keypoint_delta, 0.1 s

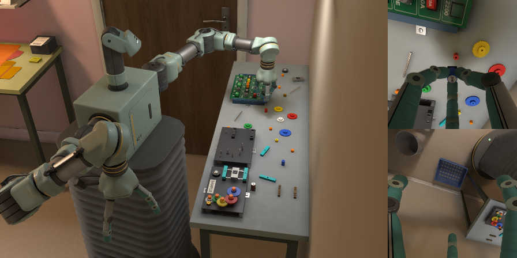R -213 843 806, 0 100 0, 38 0 92, 142, tips 0 -82 147, 71 41 147, -71 41 147. L 269 1079 1707, -1 100 -1, 86 1 50, 12, tips 0 13 146, 12 -7 146, -13 -8 146. Base. Camera 1164, -3 59 81, 100 4 0

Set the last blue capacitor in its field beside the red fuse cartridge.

R500500500t500500500 L505500566492500492510500509t500495498i494504496m507504496 B500500500
